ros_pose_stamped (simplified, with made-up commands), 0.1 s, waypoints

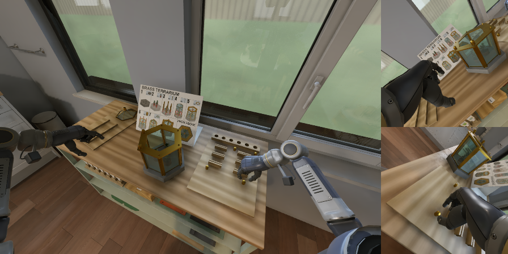R 424 -286 57, 0 0 -100, 33 94 0, 16, tips 15 26 124, 15 69 126, 6 43 74, -10 40 66, -21 39 60. L 552 366 202, 24 -24 -94, -67 66 -34, 51, tips 15 -2 124, 15 -92 125, 6 -44 74, -10 -40 66, -21 -39 60. Base. Camera 117 -7 650, 75 -7 -65, -9 -100 0
right_pose: {position: {x: 0.4243, y: -0.2858, z: 0.0569}, orientation: {x: -0.168, y: -0.986, z: 0.002, w: 0.001}}
right_gripper: {position: 0.0155}
right_thumb: {thumb_x: 0.0149, thumb_y: 0.0255, thumb_z: 0.1242}
right_index: {index_x: 0.0147, index_y: 0.0687, index_z: 0.1256}
right_middle: {middle_x: 0.0063, middle_y: 0.0434, middle_z: 0.0739}
right_ring: {ring_x: -0.0096, ring_y: 0.0402, ring_z: 0.0658}
right_little: {little_x: -0.0214, little_y: 0.0387, little_z: 0.0597}
left_pose: {position: {x: 0.5523, y: 0.3658, z: 0.2021}, orientation: {x: -0.380, y: 0.909, z: -0.160, w: 0.064}}
left_gripper: {position: 0.0508}
left_thumb: {thumb_x: 0.0152, thumb_y: -0.0018, thumb_z: 0.1242}
left_index: {index_x: 0.0151, index_y: -0.0917, index_z: 0.1254}
left_middle: {middle_x: 0.0062, middle_y: -0.0436, middle_z: 0.0741}
left_ring: {ring_x: -0.0096, ring_y: -0.0399, ring_z: 0.0658}
left_little: {little_x: -0.0209, little_y: -0.0386, little_z: 0.0597}
base: {forward: 0.0000, left: 0.0000, turn_left: 0.000}

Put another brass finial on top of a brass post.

right_pose: {position: {x: 0.4252, y: -0.2844, z: 0.0564}, orientation: {x: -0.168, y: -0.986, z: 0.002, w: 0.001}}
right_gripper: {position: 0.0160}
right_thumb: {thumb_x: 0.0155, thumb_y: 0.0253, thumb_z: 0.1243}
right_index: {index_x: 0.0146, index_y: 0.0682, index_z: 0.1255}
right_middle: {middle_x: 0.0062, middle_y: 0.0436, middle_z: 0.0742}
right_ring: {ring_x: -0.0097, ring_y: 0.0401, ring_z: 0.0655}
right_little: {little_x: -0.0208, little_y: 0.0387, little_z: 0.0597}
left_pose: {position: {x: 0.5522, y: 0.3659, z: 0.2022}, orientation: {x: -0.380, y: 0.909, z: -0.161, w: 0.064}}
left_gripper: {position: 0.0509}
left_thumb: {thumb_x: 0.0154, thumb_y: -0.0017, thumb_z: 0.1242}
left_index: {index_x: 0.0151, index_y: -0.0918, index_z: 0.1253}
left_middle: {middle_x: 0.0062, middle_y: -0.0436, middle_z: 0.0740}
left_ring: {ring_x: -0.0097, ring_y: -0.0400, ring_z: 0.0647}
left_little: {little_x: -0.0206, little_y: -0.0385, little_z: 0.0597}
base: {forward: -0.0001, left: 0.0005, turn_left: 0.000}
